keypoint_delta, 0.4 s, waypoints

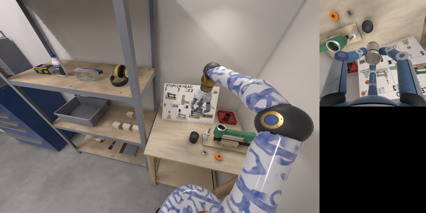R 238 479 500, 0 100 1, -51 -1 86, 34, tips 0 -24 146, 21 13 146, -22 13 146. Head 18 42. Camera 733, 0 67 74, 100 0 0

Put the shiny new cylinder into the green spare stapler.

R594500459485500508515500490t500516493i481486489m519490491
